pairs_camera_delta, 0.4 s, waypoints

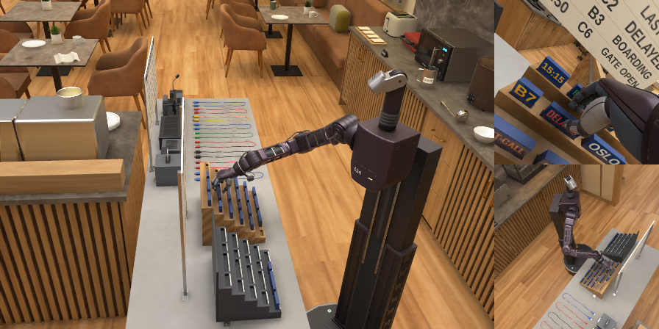R -118 111 1967, -31 82 49, -94 -21 -26, 20, tips 13 23 105, 20 55 106, 5 56 106, -9 34 55, -18 33 50. Base. Camera 1379, 4 -84 -54

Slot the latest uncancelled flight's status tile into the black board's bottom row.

position x=-1 y=+15 z=+10 rotation rx=+0.2 ry=+0.1 rz=+0.1 grip=-1 thumb thumb_x=+0 thumb_y=+0 thumb_z=+0 index index_x=+0 index_y=+0 index_z=+0 middle middle_x=+0 middle_y=+1 middle_z=+0 ring ring_x=+0 ring_y=+0 ring_z=+0 little little_x=+1 little_y=+0 little_z=-1 | base forward=+0 left=+0 turn_left=+0.0
